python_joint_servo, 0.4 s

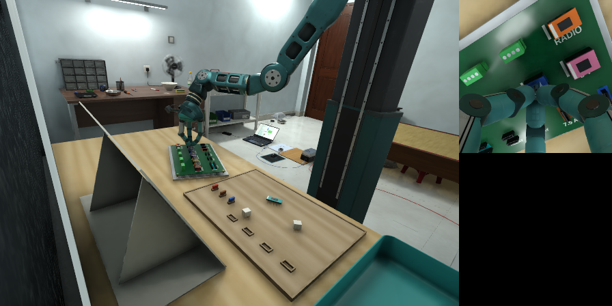R joints 45 22 67 38 -75 107, 446 -272 63, 0 0 -100, -92 -38 0, 3, tips 0 -10 153, 9 5 152, -9 5 153. Torso joints 800. Base. Camera 681 582 400, -40 -83 -39, -91 41 7
arm.servo_j([0.783, 0.389, 1.173, 0.661, -1.315, 1.874])
arm.gripper.move(0.003)
arm.move_thumb(0.000, -0.010, 0.153)
arm.move_index(0.009, 0.005, 0.152)
arm.move_middle(-0.009, 0.005, 0.153)
torso.move(0.800)
base.move(0.000, 0.000, 0.000)

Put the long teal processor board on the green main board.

arm.servo_j([0.783, 0.383, 1.253, 0.651, -1.374, 1.921])
arm.move_thumb(0.000, -0.010, 0.152)
arm.move_middle(-0.008, 0.005, 0.153)
